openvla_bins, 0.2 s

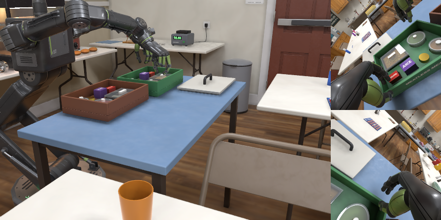R -20 -179 1385, 1 95 32, 90 13 -41, 23, tips 15 28 124, 24 65 125, 6 65 125, -10 40 66, -21 39 60. L -122 -268 1651, 1 94 34, -90 -13 41, 22, tips 15 -28 124, 24 -66 125, 6 -65 125, -10 -40 66, -21 -39 59. Base. Camera 417, -1 -94 -34

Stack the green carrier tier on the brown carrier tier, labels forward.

128 129 129 128 128 128 61 128 128 128 128 128 128 128 128 128 128 128 128 128 128 128 128 129 129 128 128 128 60 128 128 128 128 128 128 128 128 128 128 128 128 128 128 128 128 128 128
